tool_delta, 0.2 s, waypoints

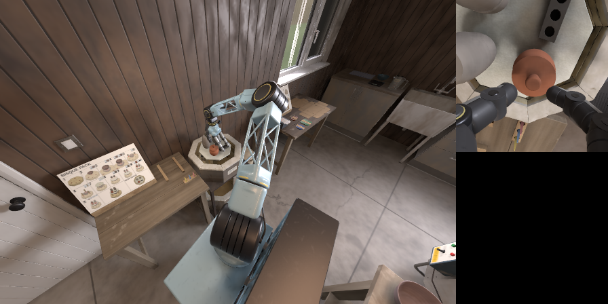R -116 807 889, -3 100 3, 82 5 -57, 35, tips 0 -30 176, 30 123 158, 0 28 178, -30 120 161. Base. Head -52 46. Camera 1032, 0 72 69, 100 0 0

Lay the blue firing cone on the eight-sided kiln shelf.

R500500498500500500500t500500500i500501499m500500500r500504496 B500500500 E503500
